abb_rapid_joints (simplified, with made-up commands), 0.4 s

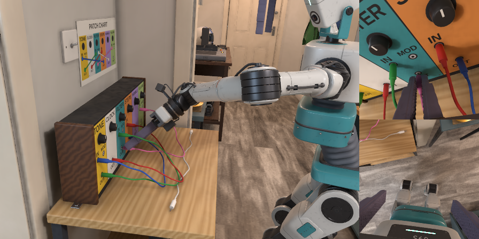R joints 157 1 -107 69 -23 104 -115, 303 27 427, 0 0 -100, 0 -100 0, 128. L joints 104 68 -120 104 38 -68 66, 574 502 70, 58 50 -65, 33 -87 -37, 11. Torso joints 327. Camera 27 1216 499, 43 -83 -35, -88 -47 4
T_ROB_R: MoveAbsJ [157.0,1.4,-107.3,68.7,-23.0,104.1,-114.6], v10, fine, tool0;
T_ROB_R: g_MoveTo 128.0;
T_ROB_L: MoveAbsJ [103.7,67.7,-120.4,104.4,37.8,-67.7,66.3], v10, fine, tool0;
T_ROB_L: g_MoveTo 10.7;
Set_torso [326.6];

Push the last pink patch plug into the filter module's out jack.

T_ROB_R: MoveAbsJ [156.7,1.2,-107.4,68.3,-23.1,104.2,-114.8], v10, fine, tool0;
T_ROB_L: MoveAbsJ [103.1,66.1,-119.9,100.9,38.6,-65.8,64.9], v40, fine, tool0;
T_ROB_L: g_MoveTo 0.0;
